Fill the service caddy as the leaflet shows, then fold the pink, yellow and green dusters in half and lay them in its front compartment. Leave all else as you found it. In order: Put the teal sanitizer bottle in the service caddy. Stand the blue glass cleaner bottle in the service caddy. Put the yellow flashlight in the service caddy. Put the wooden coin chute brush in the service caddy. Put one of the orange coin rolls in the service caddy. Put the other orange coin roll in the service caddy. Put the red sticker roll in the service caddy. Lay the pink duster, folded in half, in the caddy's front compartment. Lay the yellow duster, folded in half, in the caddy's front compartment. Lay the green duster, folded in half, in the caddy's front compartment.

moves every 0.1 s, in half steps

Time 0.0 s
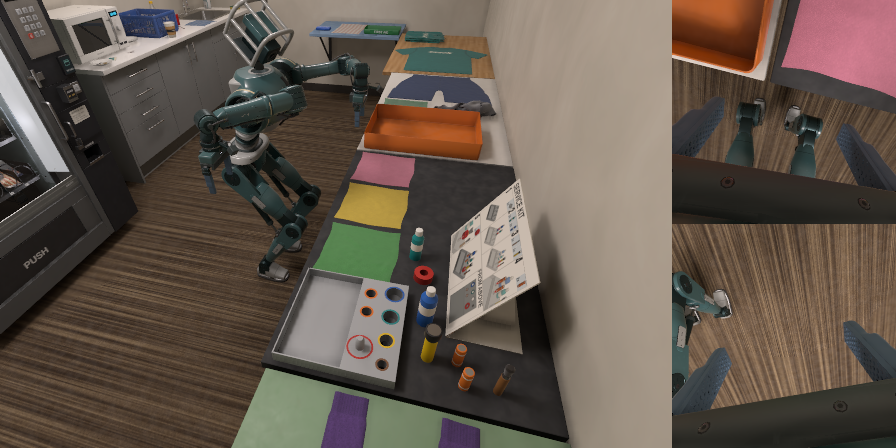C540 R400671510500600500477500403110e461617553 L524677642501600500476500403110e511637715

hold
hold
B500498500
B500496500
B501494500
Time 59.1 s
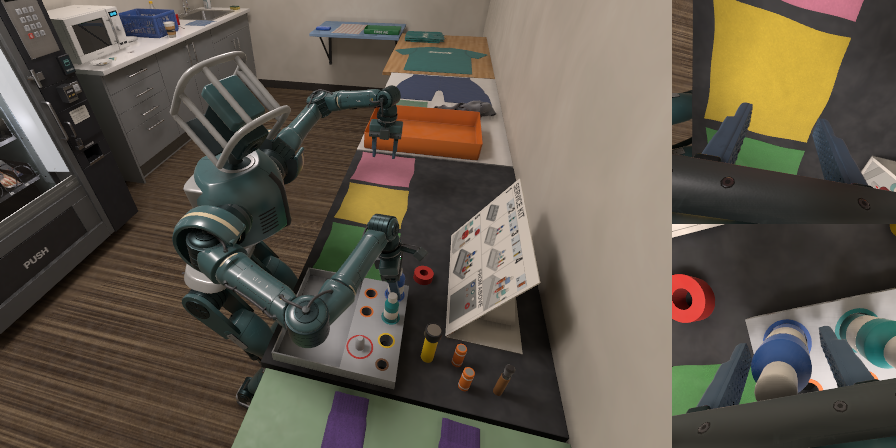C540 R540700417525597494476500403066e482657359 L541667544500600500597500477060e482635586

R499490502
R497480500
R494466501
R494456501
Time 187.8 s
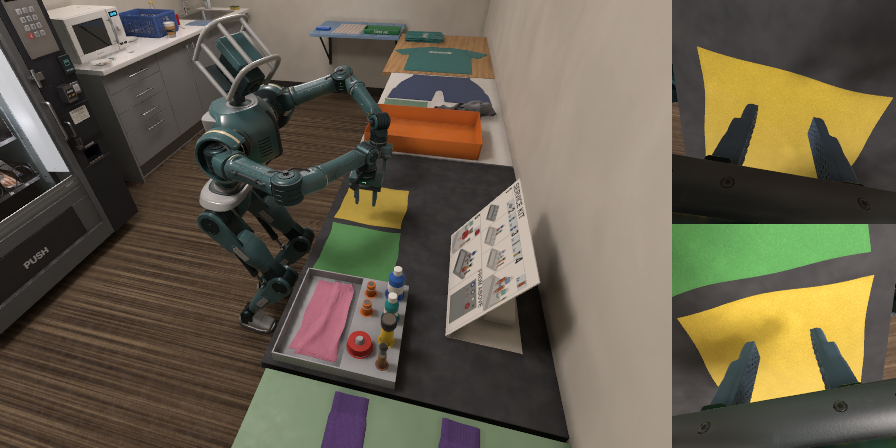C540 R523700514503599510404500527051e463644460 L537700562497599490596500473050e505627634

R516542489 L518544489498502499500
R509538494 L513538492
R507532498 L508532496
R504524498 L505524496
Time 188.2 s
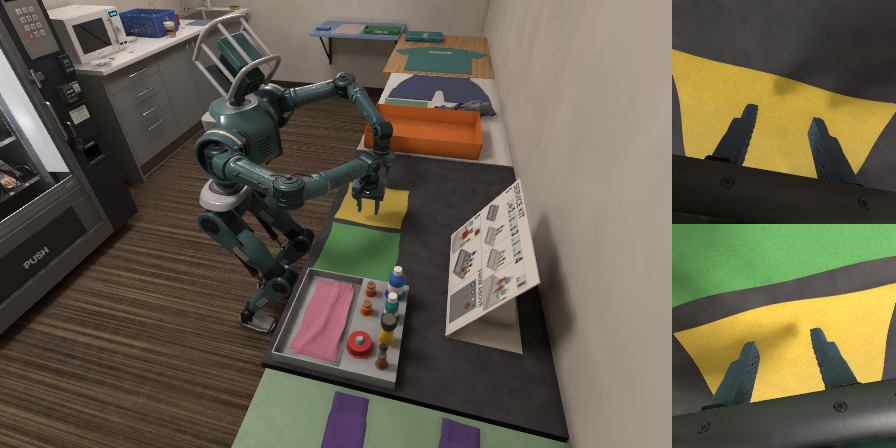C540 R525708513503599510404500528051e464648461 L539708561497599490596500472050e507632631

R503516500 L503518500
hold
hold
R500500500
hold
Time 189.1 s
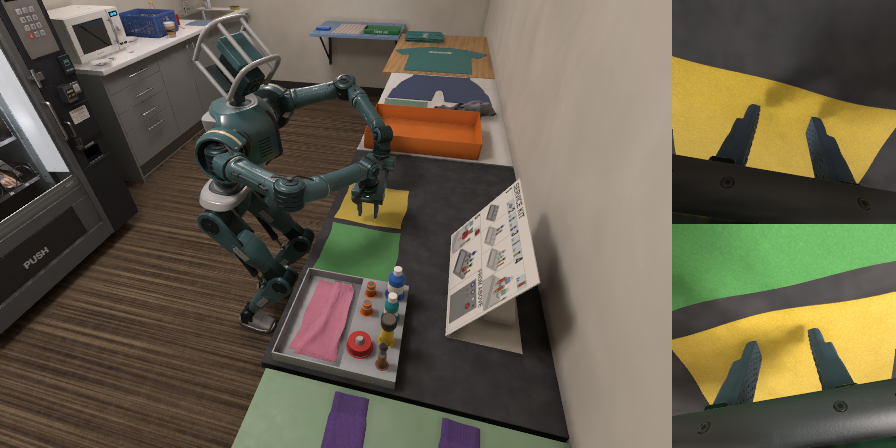C540 R525712513503599510404501528047e464650461 L540711561497599490596500472046e507634630

R498518499 L500518500502500501500
R500518500 L500516500
R500516500 L500514500
R500512500 L500512500
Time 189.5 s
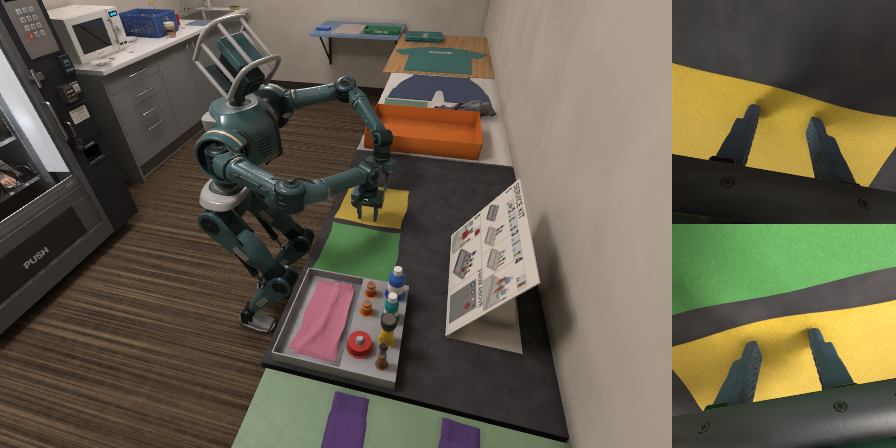C540 R525716513503599510404500528047e464652461 L540715561497599490596500472046e508636629

R500508500 L500510500
R500506500 L500508500
R500506500
L500506500
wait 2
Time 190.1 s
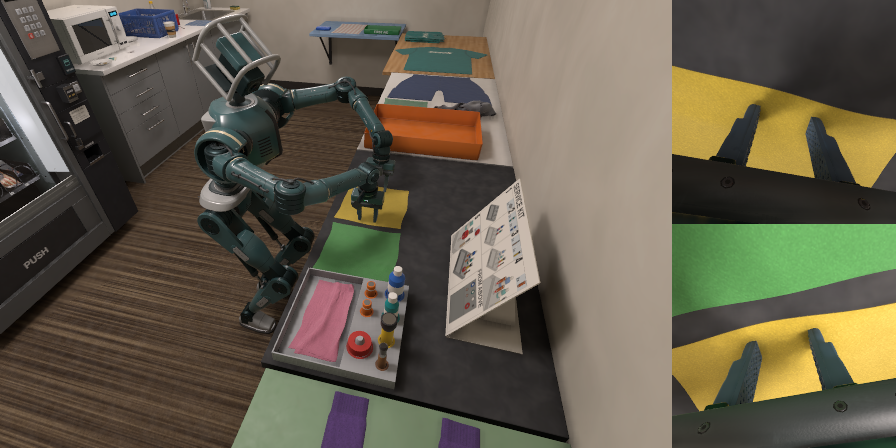C540 R525717513503599510404501528047e464652461 L540716561497599490596500472046e508637629

R500504500500502500493 L500504500500500500494
hold
hold
hold
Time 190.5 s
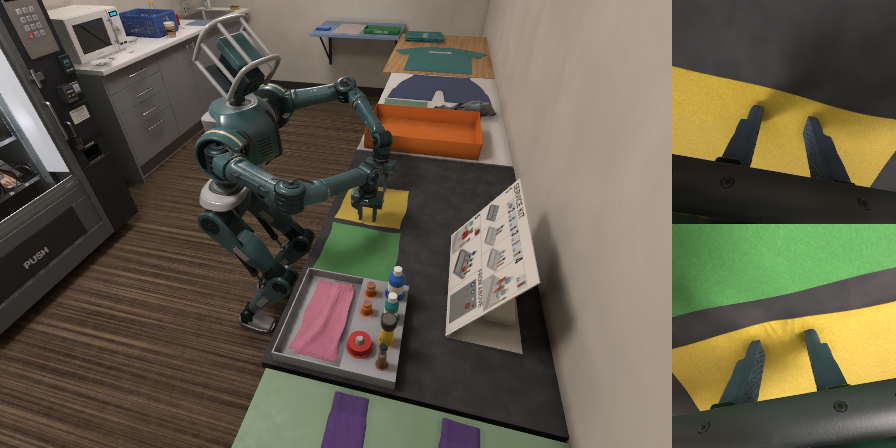C540 R525717513503599510404500528040e464652461 L540716561498599490596499472040e508637629

R500504500501500498497 L499504502500500503496
R500504500501500498497
hold
hold
R501504498500500500494 L497504500500500500495
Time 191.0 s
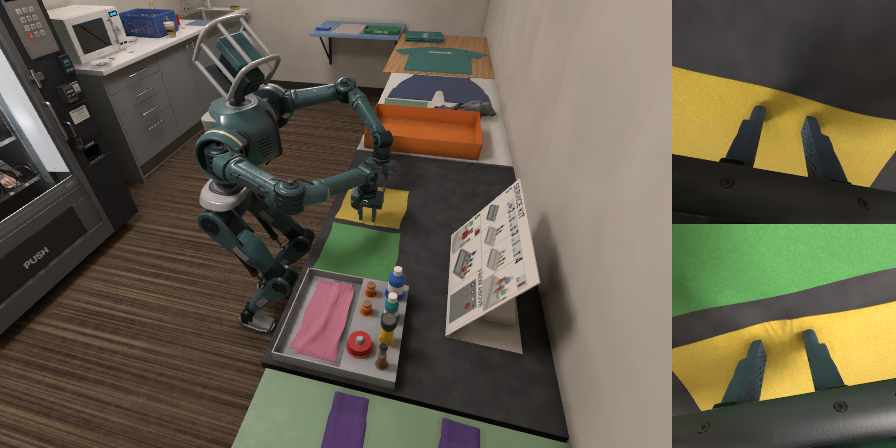C540 R525717513504599510404501528037e464652461 L540716561497599490596500472037e508637629

hold
hold
hold
R503504500498500499496 L500504500500500503495
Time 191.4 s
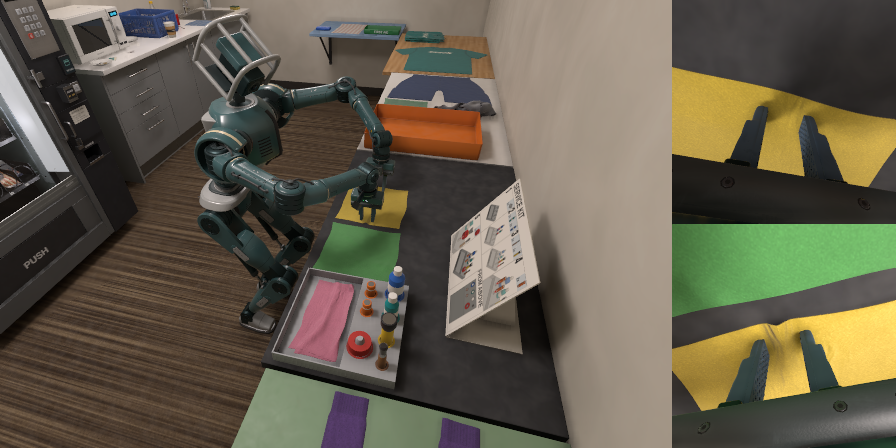C540 R525717513504599510404501528028e464652461 L540716561498599490596500472028e508637630

hold
hold
hold
R501504498500500500495 L499504502500500500496
hold
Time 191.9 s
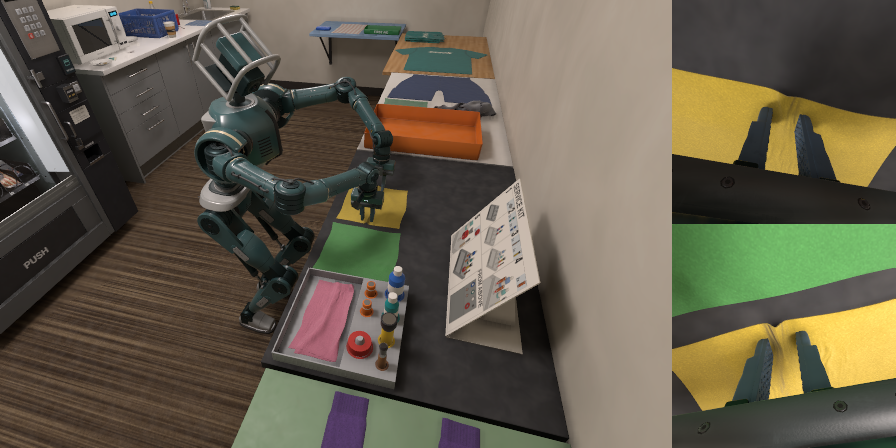C540 R525717513504599510404501528023e464652461 L540716561497599490596500472023e508637630

hold
hold
hold
hold
R501504498500500500495 L497506500502500501495
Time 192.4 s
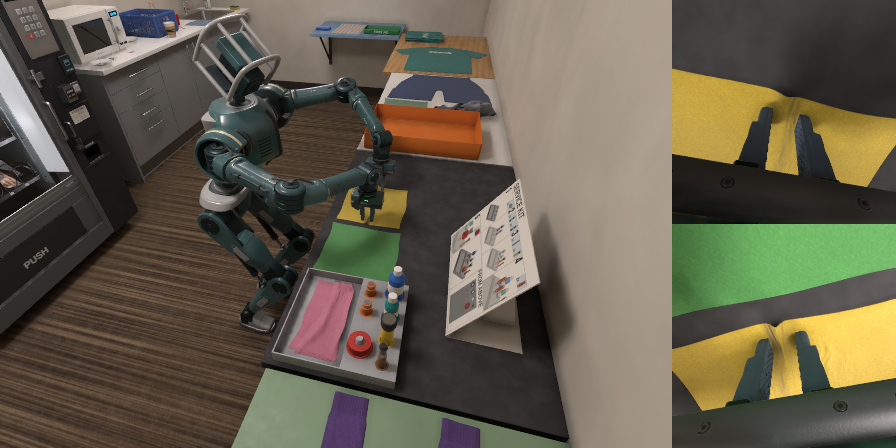C540 R525717513504599510404501528023e464652461 L540716561497599490596500472023e508637630

R501504498500500500490 L497506500500500500490
L496506502
L496506502
hold
hold
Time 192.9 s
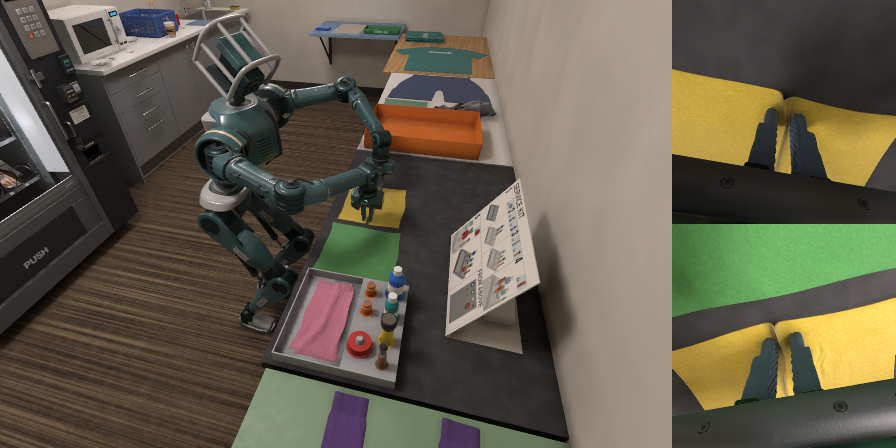C540 R525717513503599510404501528014e464652461 L539716561498599489596499472013e508637630

R502504501500500500497 L496506502502502501497
L496506502502502501496
L499506502500500500500
hold
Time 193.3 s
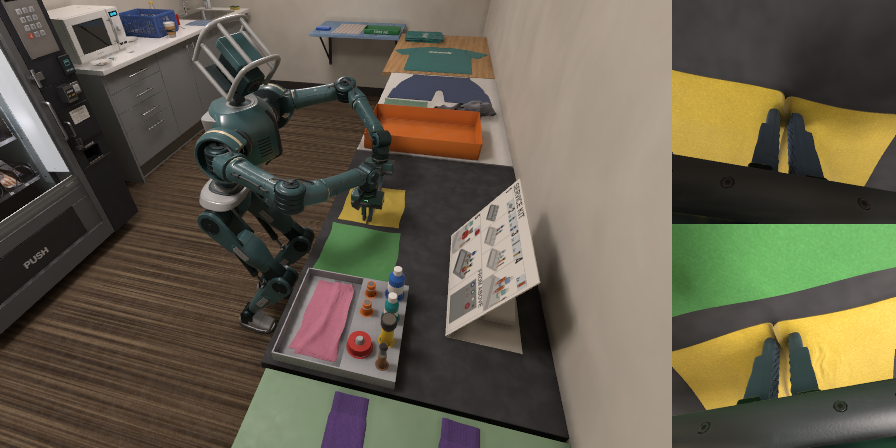C540 R525717513503599510404500528011e464652461 L539716561498599490596499472010e508637630

hold
R501504498501500498496 L499506502502500501497
hold
R500504500500500500500 L500506500500500500504
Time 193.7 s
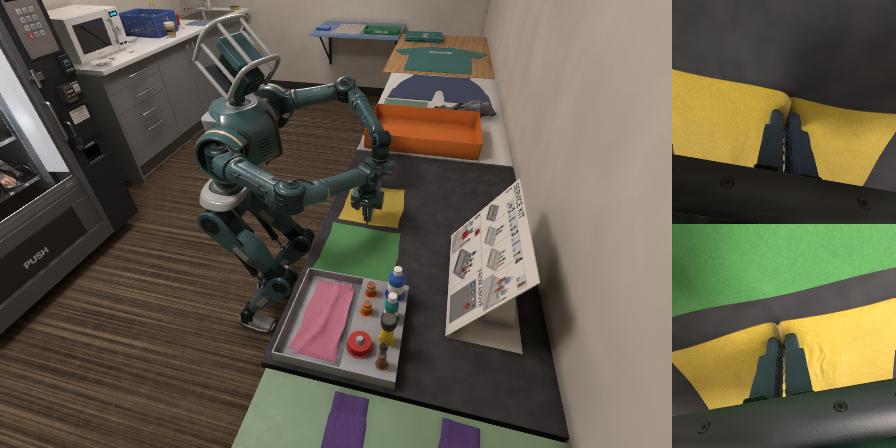C540 R525717513504599510404501528005e464652461 L539716561498599490596499472004e508637630

hold
R500504500500500500495 L499506502499500502495
hold
hold
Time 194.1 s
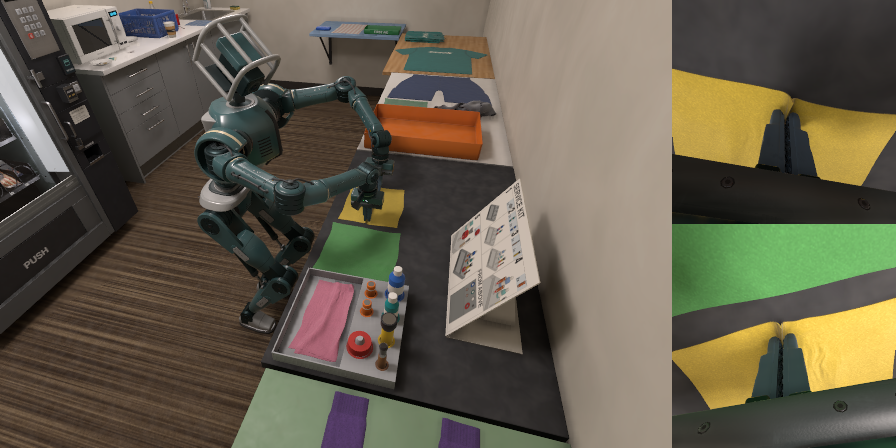C540 R525717513504599510404501528002e464652461 L539716561498599489596499472002e508637630

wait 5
R500498500 L500500500
R500492500 L500494500
R500484500 L500484500
R498476499 L499476502e498482499
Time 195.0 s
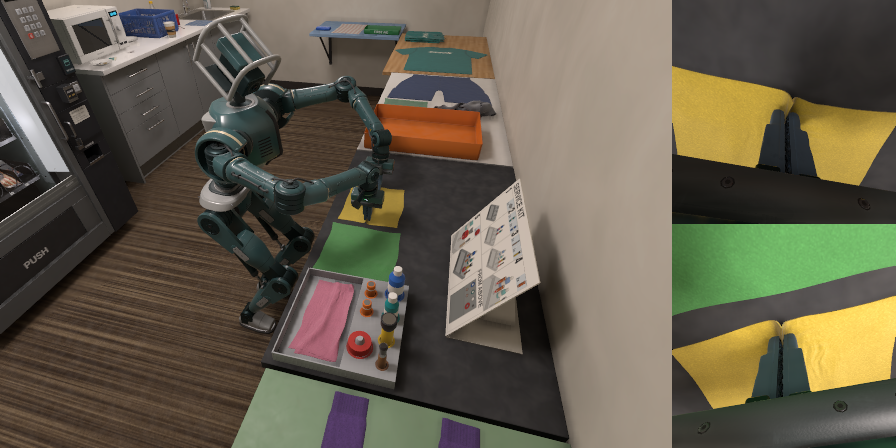C540 R525715513504599510404501528002e464652461 L539715561498599489596499472002e508636631

R500470500 L502472501
R500466500499500502500 L502468501
R500462500 L500462500502500501500
R500456500 L500454500
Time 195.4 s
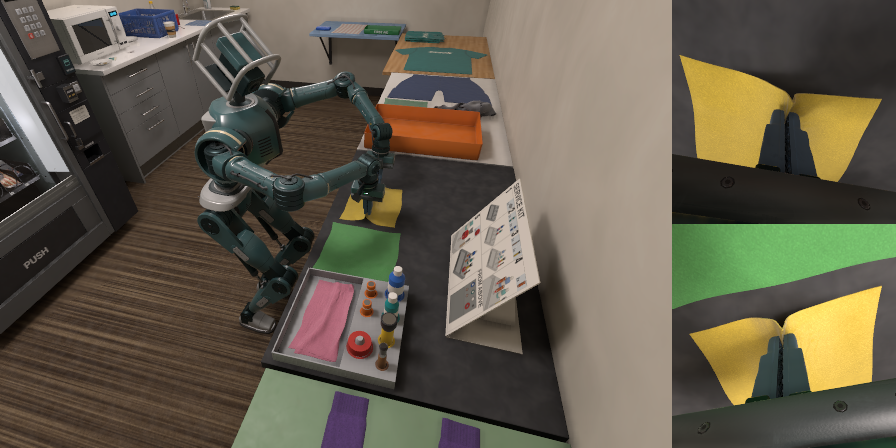C540 R525708513504599510404501528002e464648461 L539707561497599490596500472002e507632631

R498456499 L500452500
R497454500502498501500 L499454502
R497454500 L496454502
R496456499 L494454501
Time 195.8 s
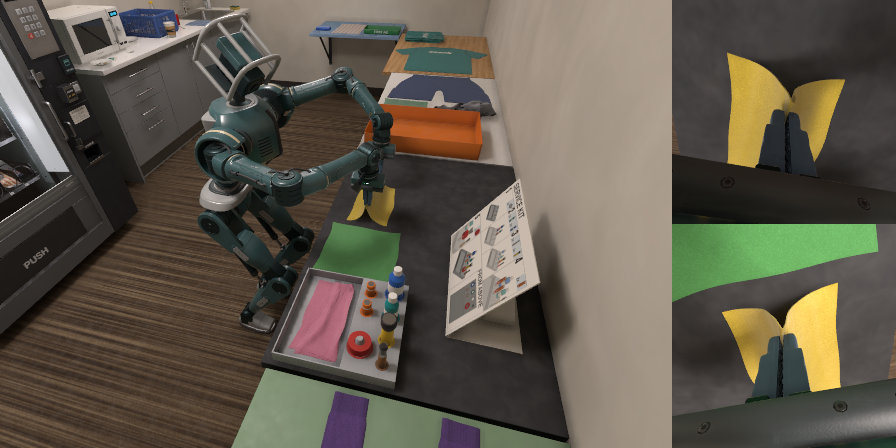C540 R524698513503599511404500528002e464644460 L539697561497599490596500472002e506627632

R493456500 L493454502
R492456501 L492456504
R489456502 L486458505
R483460502 L479460504
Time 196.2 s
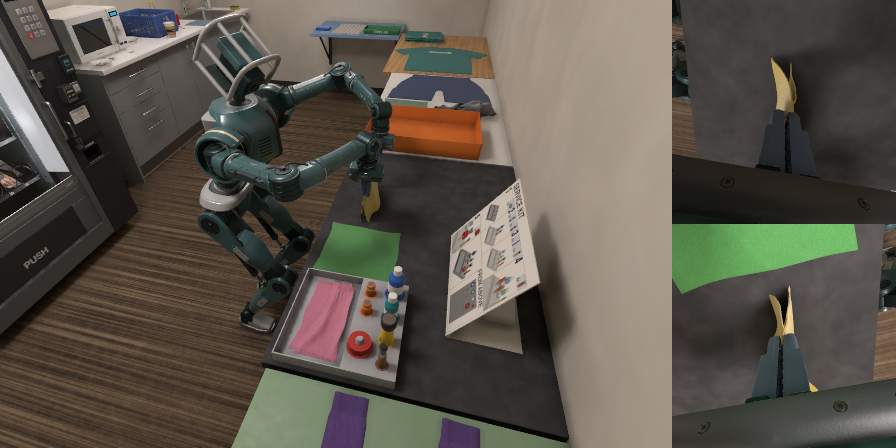C540 R523688513503599511404500528002e463639460 L536687562497599490596500472002e504623634

R472466504e489476492 L470470507e486474515
R464476508 L460480510
R460482510 L457486510
R458488509499498502500 L457488510
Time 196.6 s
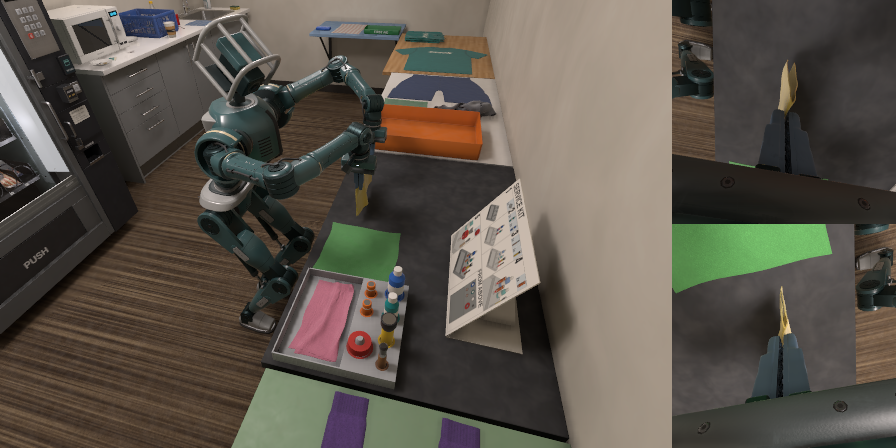C540 R515682515503599510404500528002e459636457 L528682564498599490596499472002e501618639

R456492509 L456490509502498501500
R453492510 L454492511
R456490509 L454492511
R457490510500498500500 L457492510499498502500
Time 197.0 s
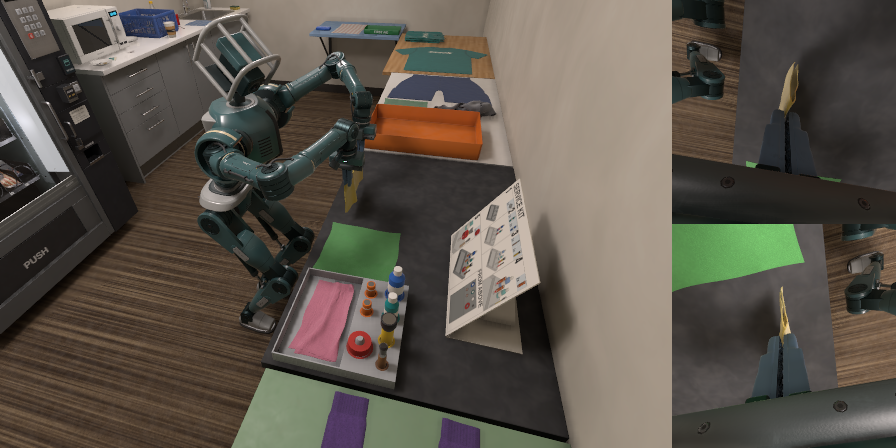C540 R506680517503599510404500527002e456635454 L518680566498600490596500473002e499616643

R457492510 L457492510
R456492509 L457492510
R456492509 L456490509e486484515
R457492510 L456490512e485482514
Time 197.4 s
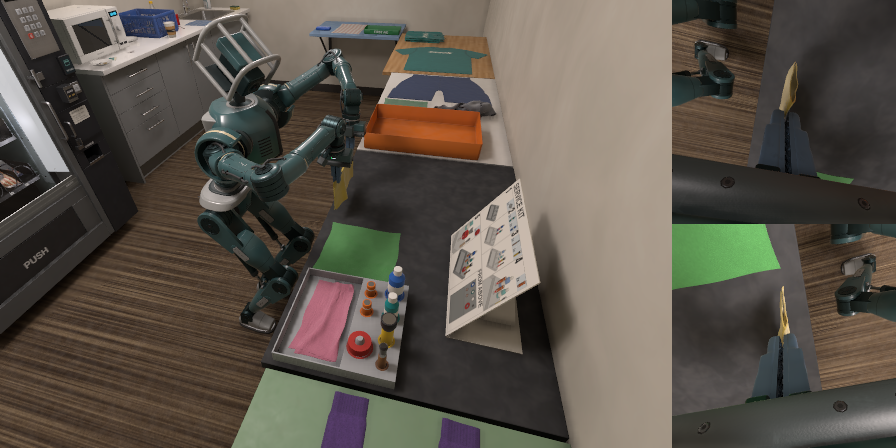C540 R496678520503599510404500526002e453633451 L509678568497599490596500474002e496614647

R461492508499498502500 L460492510
R467492508 L467494508500498500500
R472494507 L472496507
R476496505 L476496505
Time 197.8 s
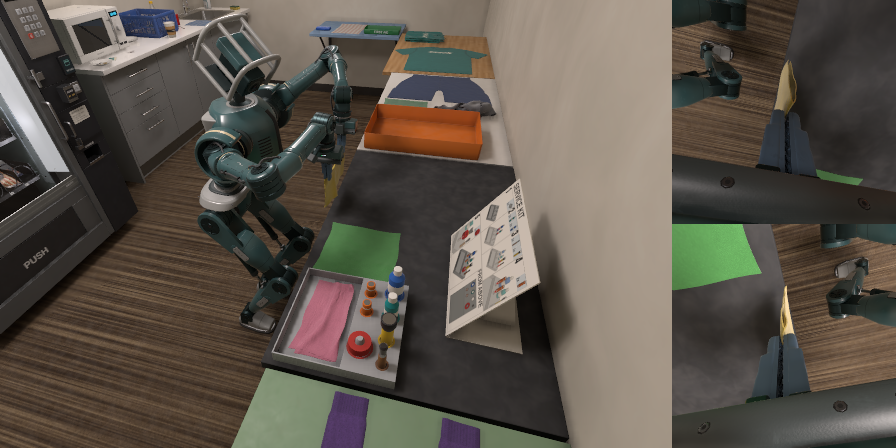C540 R489677522503599510403500526002e451632450 L501677570498599490597500475002e494612650

R482496504 L482496504
R489498502 L488498503
R494500501
hold
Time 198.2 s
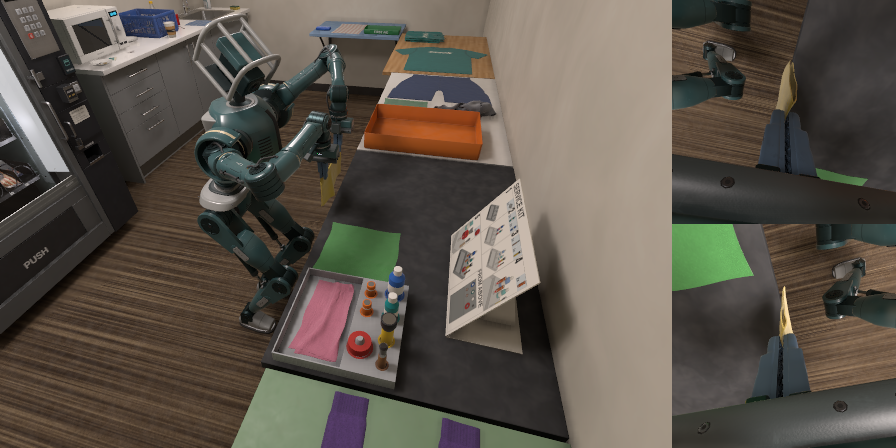C540 R486676522503599510403500526002e451632450 L498676571497599490597500475002e493611651

hold
R500500500
hold
hold
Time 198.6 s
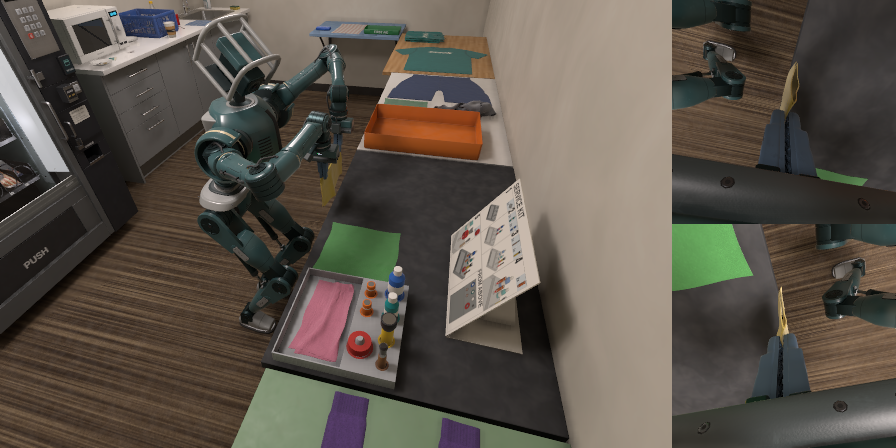C540 R486676522502599510403500526002e451632450 L498676571497599490597500475002e493611651

hold
B500499500
B500496500
B500493500
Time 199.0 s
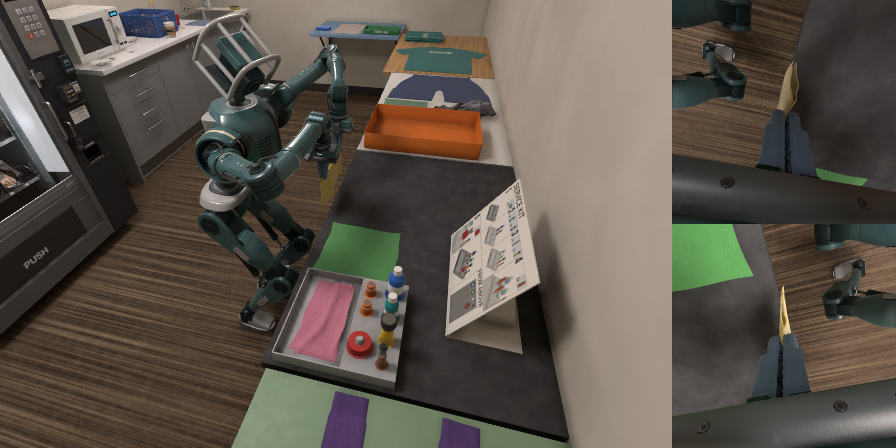C540 R486676522502599510403500526002e450632449 L498676571497599490597500475002e493611650

B500491500
L500498500 B500489500
B500486500
B500484500
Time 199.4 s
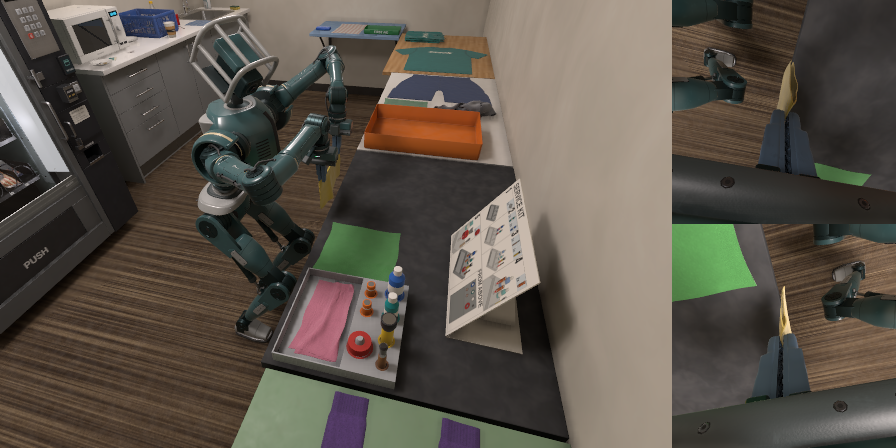C540 R485676518502599510403500525002e449632445 L497676567497599490597500475002e491611646

B500482500
B501480501
B501477501
B500475500
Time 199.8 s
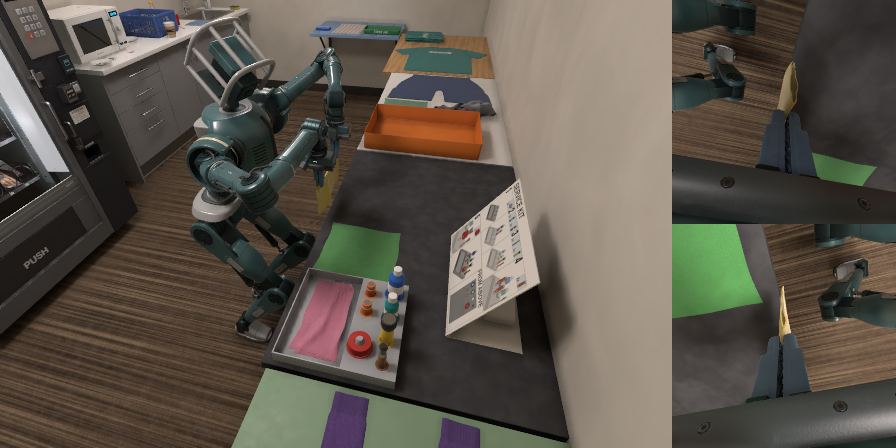C540 R483676508502599510403500525002e448632436 L495676557497599490597500475002e489611637

B500474500
B500473500
B500471500
B500468500
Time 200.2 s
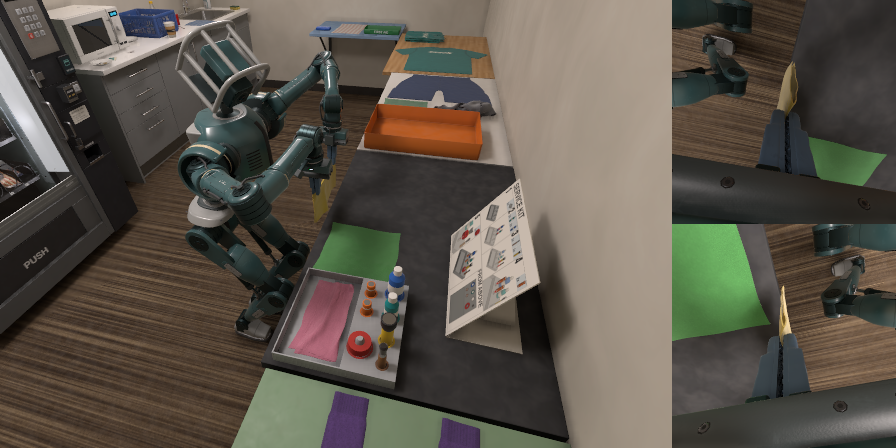C540 R480676497502599510403500525002e445632424 L492676546497599490597500475002e487611626

B501467500
B501466501
B500465501
B500464500
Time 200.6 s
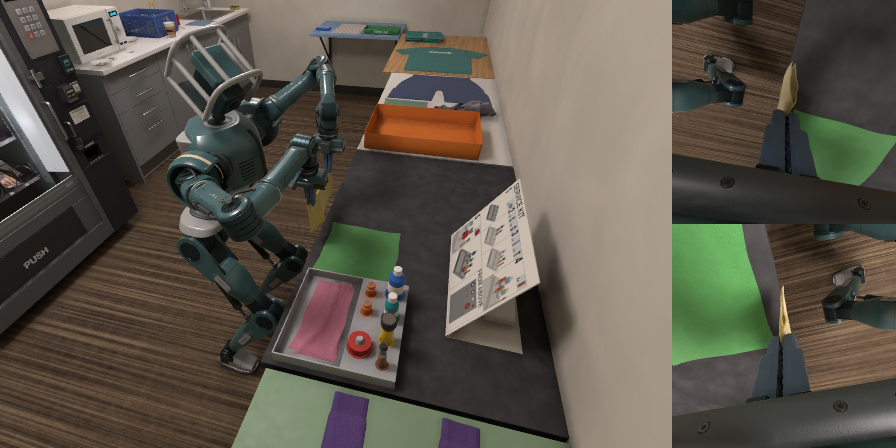C540 R476676482502599510403500525002e441632410 L489676531497599490597500475002e483611611

B500463500
B501462500
B501461500
B501460501
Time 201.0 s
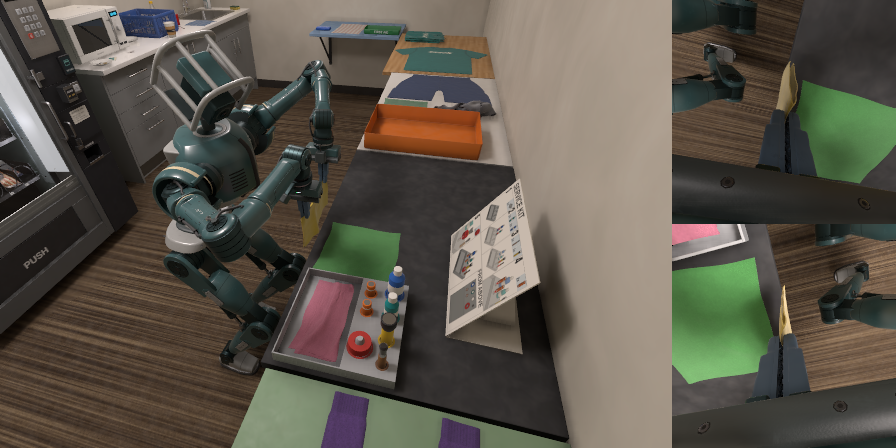C540 R473676468502599510403500525002e438632393 L486676517497599490597500475002e479611595

B500460501
B500461500
B500461500
B501460500
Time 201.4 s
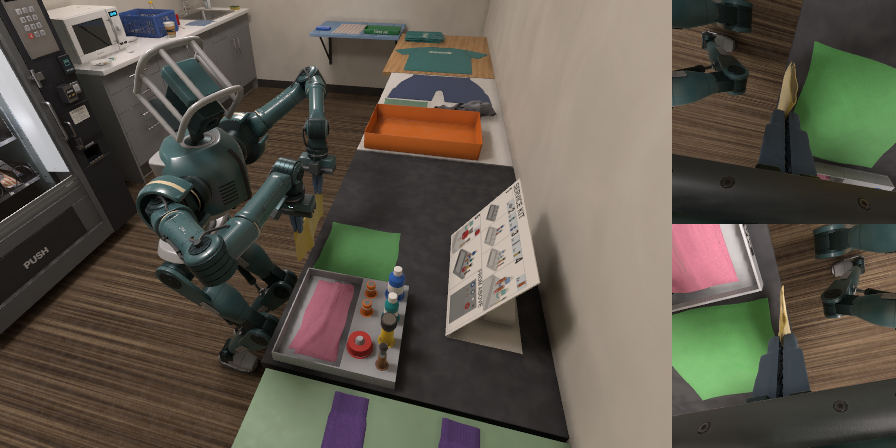C540 R468676449502599510403500525002e434632376 L481676498497599490597500475002e475611578

B501460501
B500461501
B500462500
B500462500
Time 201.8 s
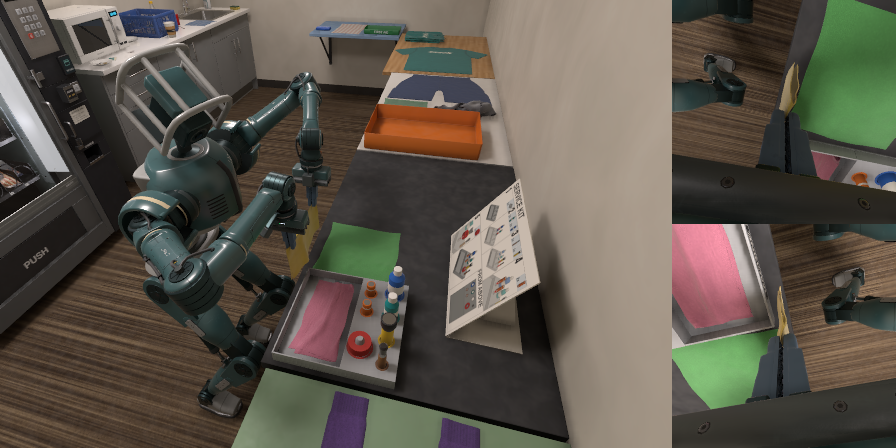C540 R465676432502599510403500525002e430632360 L477676481497599490597500475002e471611561

B501463500
B501465500
B500466500
B500467501
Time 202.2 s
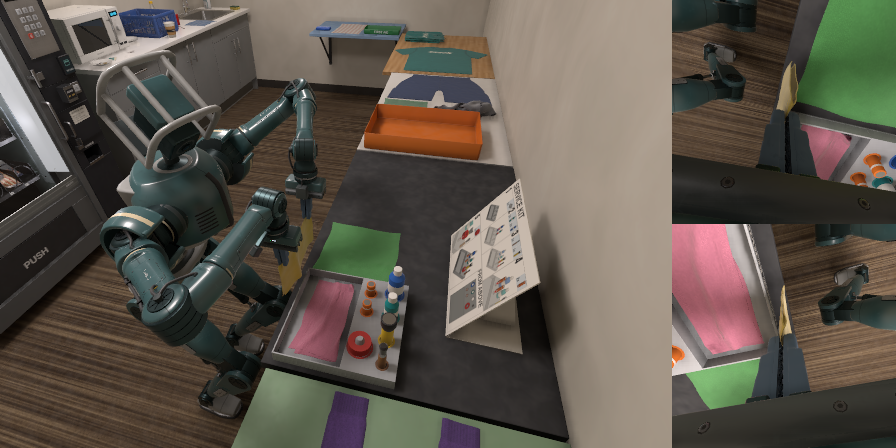C540 R461676417502599510403500525002e426632344 L474676466497599490597500475002e467611546

B500468501
B500469500
B500471500
B501473500
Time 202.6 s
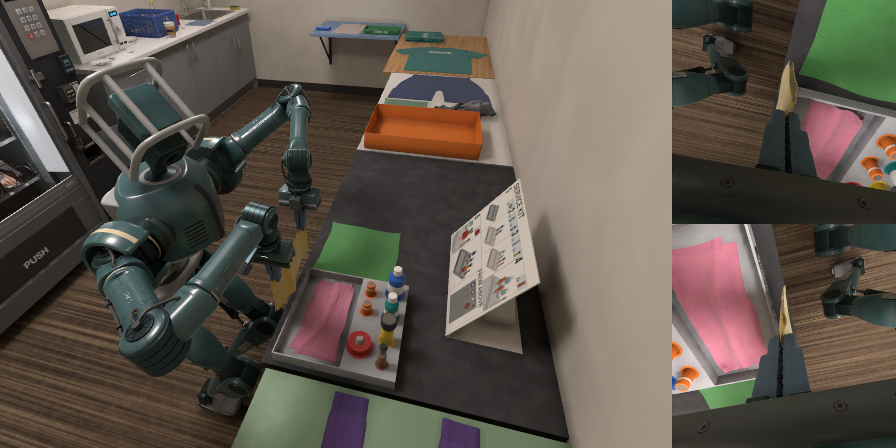C540 R458676403502599510403500525002e423632331 L470676452497599490597500475002e464611533

B501475500
B500477500
B500479501
B500481501
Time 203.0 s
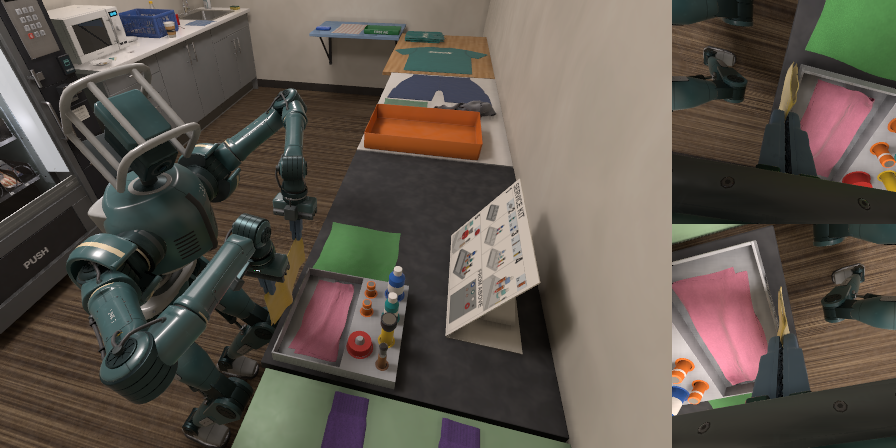C540 R456676394502599510403500525002e421632321 L468676443497599490597500475002e462611523

B500483500
B500486500
B500488500
B500490500
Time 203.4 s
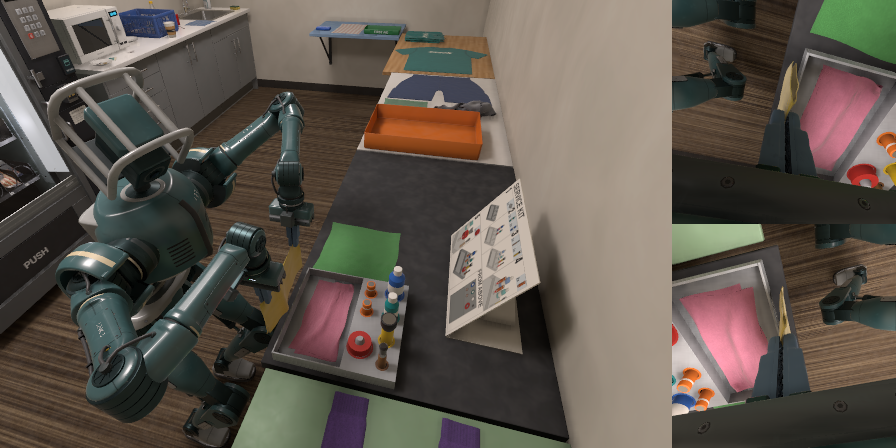C540 R454676387502599510403500525002e420632315 L467676436497599490597500475002e460611516

B500493500
B501495500
hold
hold
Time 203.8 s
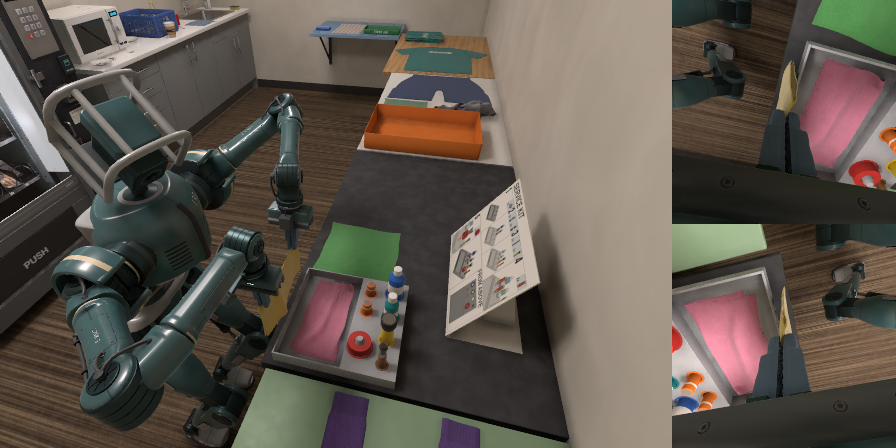C540 R454676385502599510403500525002e419632312 L466676434497599490597500475002e460611514

hold
hold
hold
hold
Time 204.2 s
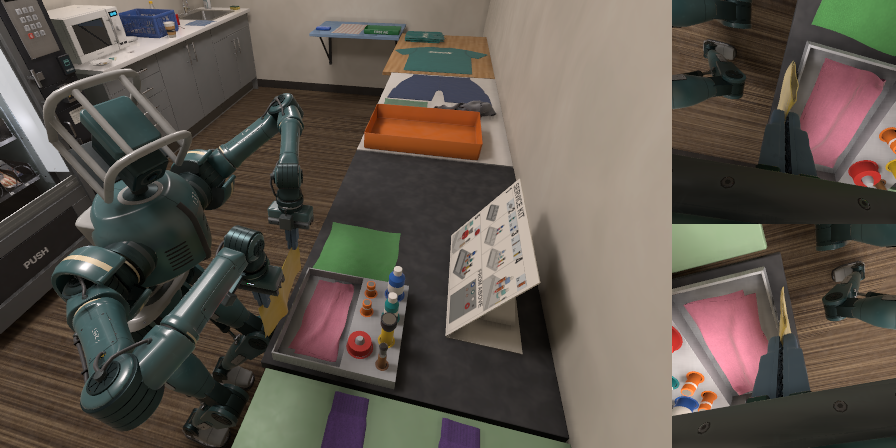C540 R454676385502599510403500525002e419632312 L466676434497599490597500475002e460611514

hold
hold
R497506500 L499504502
R495512504 L496510502
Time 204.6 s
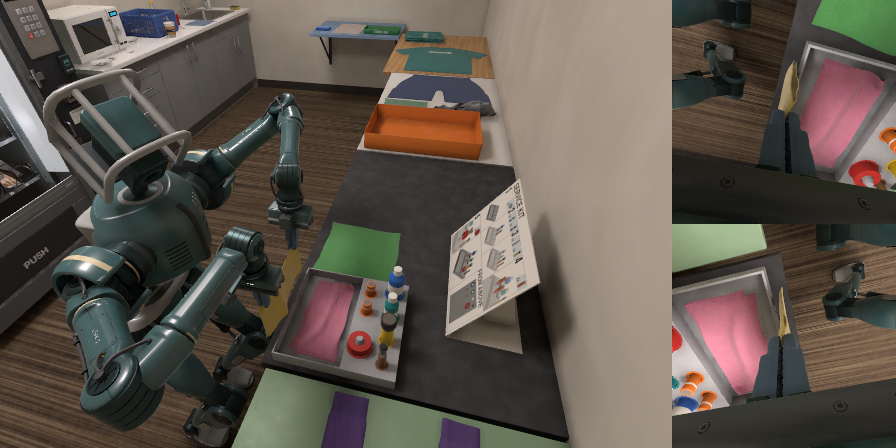C540 R454677385502599510403500525002e419632312 L466676434498599490597500475002e460611514

R494516505 L495518504
R492520504500502500500 L496522505500502500500
R499524502 L502526504
R510524500 L510526500
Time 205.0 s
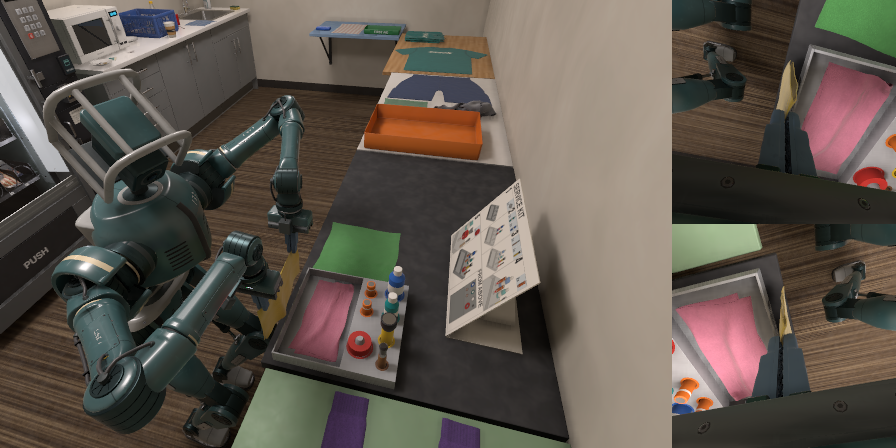C540 R453680386503599510403500525002e420634312 L465680435497599490597500474002e461613514

R520520497 L522522497
R529516494 L529516494
R532512491 L532510494
R533512490 L533510492
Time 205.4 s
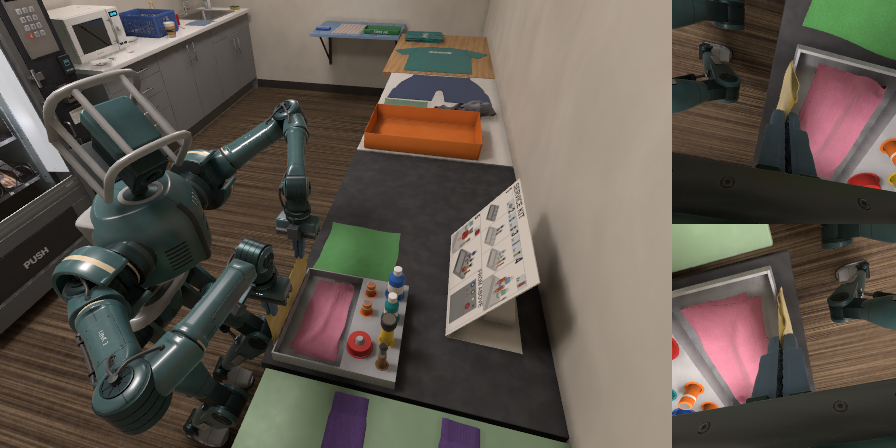C540 R458685385502599510403500526002e421636313 L471685433497599490597500474002e463616513

R532512491 L532512491
R532514491 L532516491
R530514493 L530516493
R530516493 L529516494e508504486
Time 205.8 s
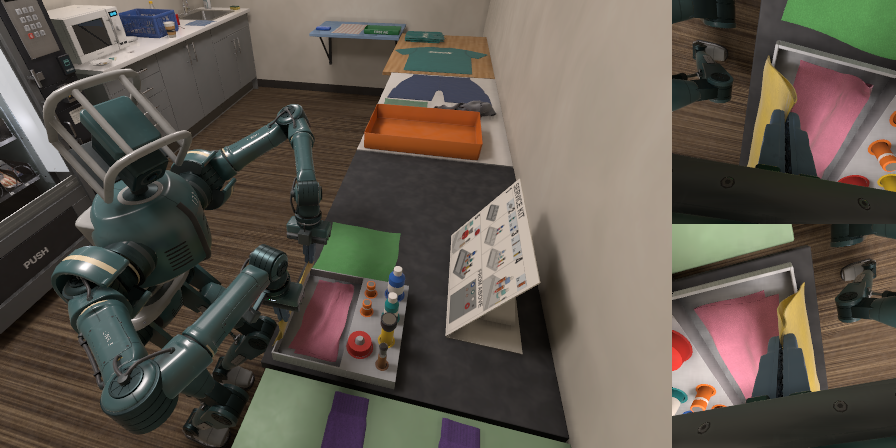C540 R465688383502599510403500525002e423638314 L478688431497599490597500474002e465618510

R530518493 L529516494
R530518493 L530516493
R529518492 L530518493
R529516492 L530518493
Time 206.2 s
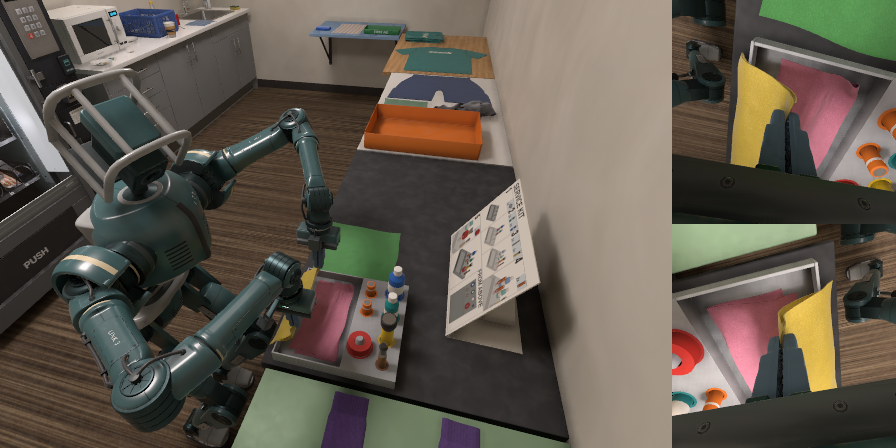C540 R472692381502599510403500525002e425641315 L485692430497599490597500474002e468620507

R529518492 L529518494
R529520492 L528520493
R528522493 L528522493
R526520492 L526522495
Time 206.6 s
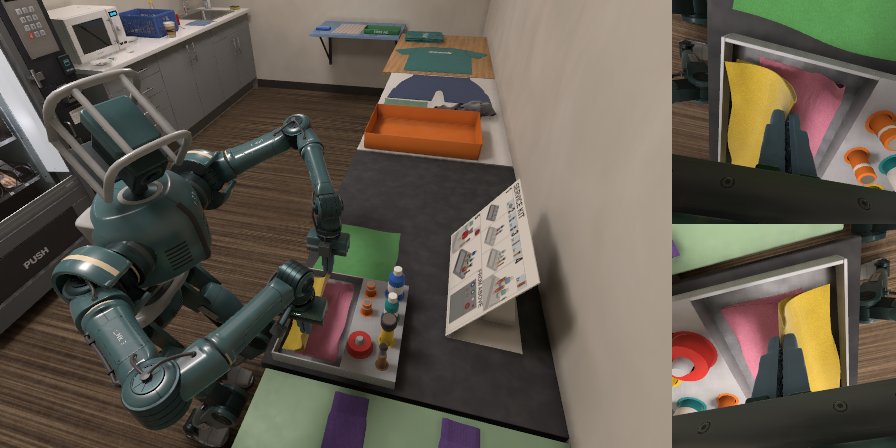C540 R478696379502599510403500525002e427643317 L491696428497599490597500474002e470623503

R526520492 L526520495
R528522493 L528522493
R528524493 L528522493
R525522494 L524524495
